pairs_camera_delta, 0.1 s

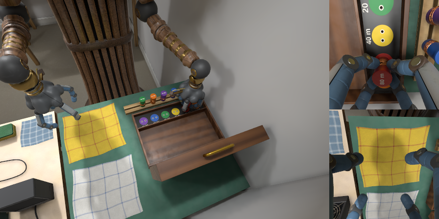R -433 9 778, 4 44 90, 91 35 -21, 111, tips 0 -65 179, 65 0 179, 0 66 179, -65 0 179. L 124 -30 999, -9 49 87, -90 -42 14, 25, tips 0 20 178, 25 0 179, 0 -24 179, -20 0 178. Camera 922, 9 -49 -87

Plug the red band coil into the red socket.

R: position x=+0 y=+0 z=+0 rotation rx=+0.1 ry=+0.0 rz=+0.0 grip=+1 thumb thumb_x=+0 thumb_y=+0 thumb_z=+0 index index_x=+0 index_y=+0 index_z=+0 middle middle_x=+0 middle_y=+0 middle_z=+0 ring ring_x=+0 ring_y=+0 ring_z=+0 | L: position x=-1 y=+5 z=+8 rotation rx=+0.0 ry=-0.2 rz=+0.1 grip=-15 thumb thumb_x=+1 thumb_y=-33 thumb_z=-23 index index_x=-50 index_y=-1 index_z=-42 middle middle_x=+4 middle_y=+49 middle_z=-39 ring ring_x=+43 ring_y=+0 ring_z=-35
